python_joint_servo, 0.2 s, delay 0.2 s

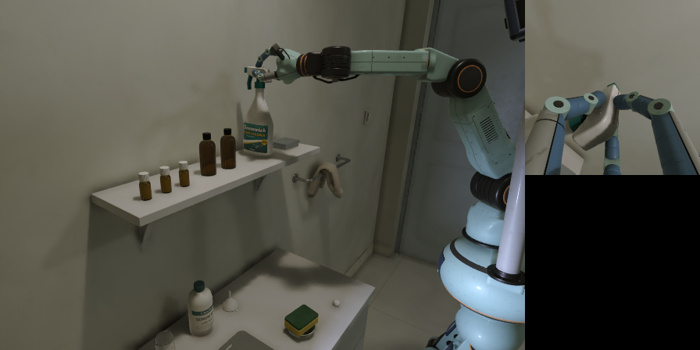R joints -44 23 64 94 -44 -35, 646 369 785, 100 1 -8, 5 -86 50, 16, tips 0 -19 145, 9 5 142, -18 9 145. Torso joints 320. Camera -11 1194 809, 58 -75 -33, -79 -62 1
arm.servo_j([-0.774, 0.400, 1.118, 1.638, -0.768, -0.614])
arm.gripper.move(0.016)
arm.move_thumb(0.000, -0.019, 0.145)
arm.move_index(0.009, 0.005, 0.142)
arm.move_middle(-0.018, 0.009, 0.145)
torso.move(0.320)

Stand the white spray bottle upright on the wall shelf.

arm.servo_j([-0.773, 0.400, 1.109, 1.700, -0.771, -0.660])
arm.gripper.move(0.001)
arm.move_thumb(-0.002, 0.004, 0.132)
arm.move_index(0.003, 0.002, 0.139)
arm.move_middle(0.008, -0.012, 0.124)
